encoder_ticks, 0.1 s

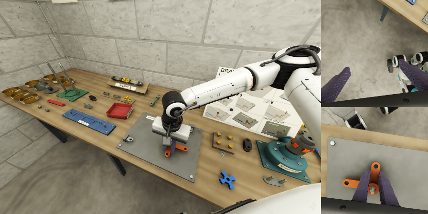R joints 104 36 -114 120 -88 71 -59, 372 -133 810, 0 0 -100, 64 77 0, 21. L joints 139 75 -105 110 114 -115 39, 340 380 1057, 0 0 -100, 0 -100 0, 128. Torso joints 285. Base. Camera 151 -25 1263, 73 -22 -65, -29 -96 0
3232,2459,751,3410,1048,2857,1376,21,3625,2898,849,3302,3343,740,2493,128,285,0,0,2048

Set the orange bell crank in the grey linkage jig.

3240,2455,743,3411,1053,2850,1376,0,3626,2898,849,3301,3344,739,2493,128,285,0,0,2048
